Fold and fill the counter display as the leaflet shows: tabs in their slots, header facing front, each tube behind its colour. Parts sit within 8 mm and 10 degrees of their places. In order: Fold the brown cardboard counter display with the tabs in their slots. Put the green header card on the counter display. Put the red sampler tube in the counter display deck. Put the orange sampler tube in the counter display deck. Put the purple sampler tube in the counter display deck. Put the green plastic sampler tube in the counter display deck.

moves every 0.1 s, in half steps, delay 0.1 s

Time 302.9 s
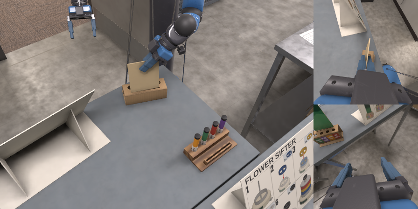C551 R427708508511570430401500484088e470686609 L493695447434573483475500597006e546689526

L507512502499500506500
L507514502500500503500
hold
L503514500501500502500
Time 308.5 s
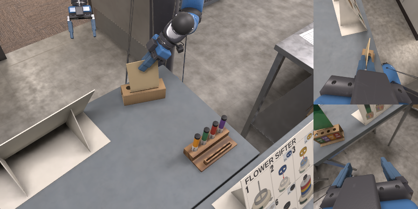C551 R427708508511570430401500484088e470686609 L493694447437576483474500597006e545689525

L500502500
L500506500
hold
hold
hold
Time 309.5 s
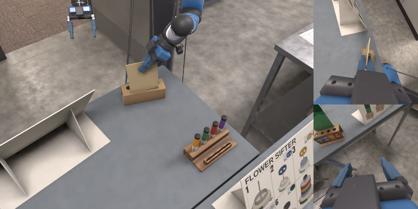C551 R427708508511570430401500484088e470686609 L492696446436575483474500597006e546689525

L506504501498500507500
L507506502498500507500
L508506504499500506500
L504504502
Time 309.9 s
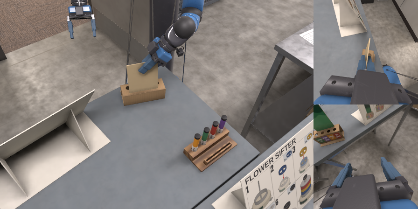C551 R427708508511570430401500484088e470686609 L493697446433572482474500597006e547689527

hold
L500500500
hold
L500502500
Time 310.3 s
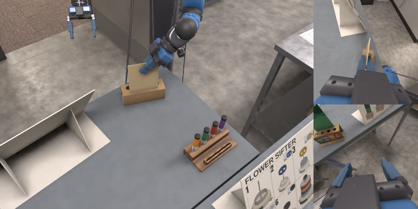C551 R427708508511570430401500484088e470686609 L493698447432572482474500597006e547689528

L503514500498500501500
L504526502
L503536503
L501542502
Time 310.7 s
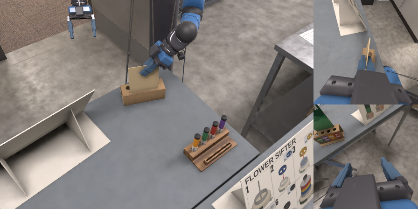C551 R427708508511570430401500484088e470686609 L494703447432571482474500597006e548690531

L500538500
L500530500
L500522500
L500512500500500500514
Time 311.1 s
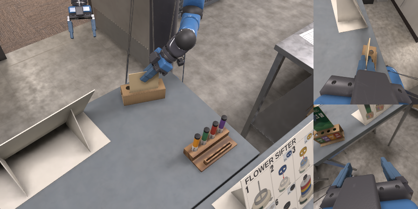C551 R427708508511570430401500484088e470686609 L494710447432571482474500597006e548690533

hold
hold
hold
L500500500
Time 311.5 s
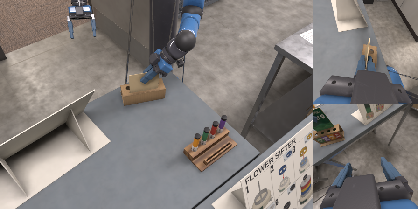C551 R427708508511570430401500484088e470686609 L494711447432571482474500597016e548690533

hold
hold
hold
L510490502
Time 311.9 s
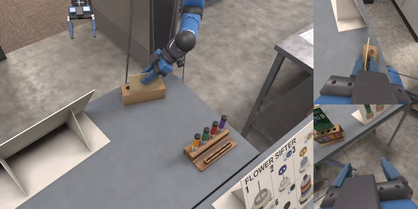C551 R427708508511570430401500484088e470686609 L494711447432571482474500597020e548690533

L521480506
L530470508
L537460511
L549450512
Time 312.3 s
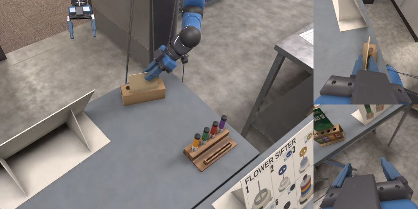C551 R427708508511570430401500484088e470686609 L500704448432571482474500597020e549690534

L554444512500498500500
L554452502500484500500
L551468489500470500503
L546480477500462500500
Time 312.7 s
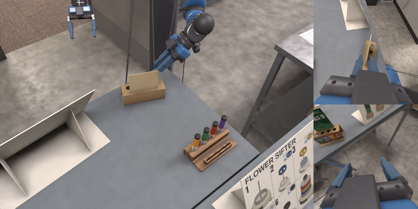C551 R427708508511570430401500484088e470686609 L511695449434571476466500594020e550690534

L544488469500456500505
L540496464500454500500
L537500464500454500500
L536502465500454500500
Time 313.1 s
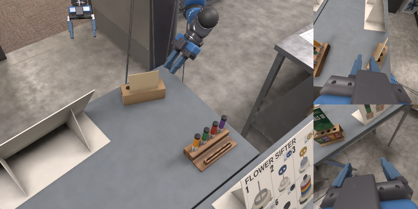C551 R427708508511570430401500484088e470686609 L520693442445571456437500578025e550691537

L534504466500454500503
L532504466500454500500
L532506466499454498500
L532508466499454498500
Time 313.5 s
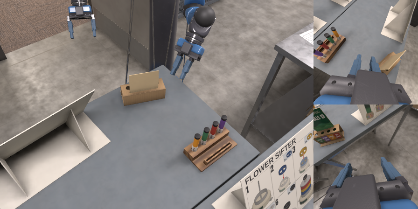C551 R427708508511570430401500484088e470686609 L528694435464571440414500551028e550691540

L532508466500454500504
L530508464500454500500
L530510464500454500500
L532512466500454500500
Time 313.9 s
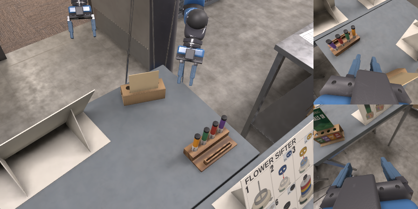C551 R427708508511570430401500484088e470686609 L535696427487571431402500518032e550691539

L532512466499454498500
L533512465499454498500
L535514463500454500500
L538516461500454500500
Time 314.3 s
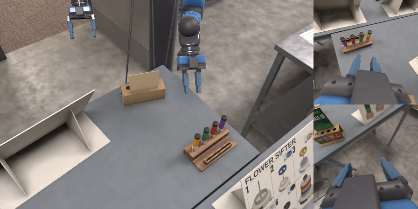C551 R427708508511570430401500484088e470686609 L543699418515571431402500479032e547690530

L541518455500454500500
L544522450500454500500
L547524448500458500500
L544520450500468500500
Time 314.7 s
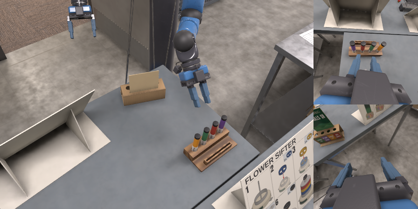C551 R427708508511570430401500484088e470686609 L551704409535571439413500450032e545688521

L535516461500478500500
L519508479500488500500
L506502495
hold
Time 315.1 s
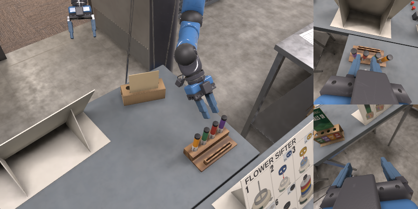C551 R427708508511570430401500484088e470686609 L558706401544571445421500438032e544684511

hold
hold
hold
L499500498
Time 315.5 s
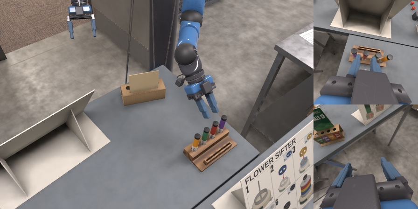C551 R427708508511570430401500484088e470686609 L557706402544571444421500438032e545684511

hold
hold
L498500501
hold
L500500500
